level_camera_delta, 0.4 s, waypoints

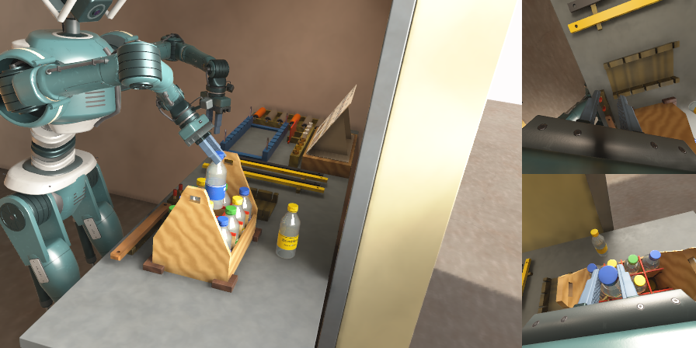R -59 494 1226, 71 69 -18, -25 0 -97, 29. L -105 533 1579, 0 100 0, 72 0 -70, 32. Base. Camera 1539, 5 40 92, 99 -12 0

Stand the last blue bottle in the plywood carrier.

R502557498500500500492 L500500500 B500500500
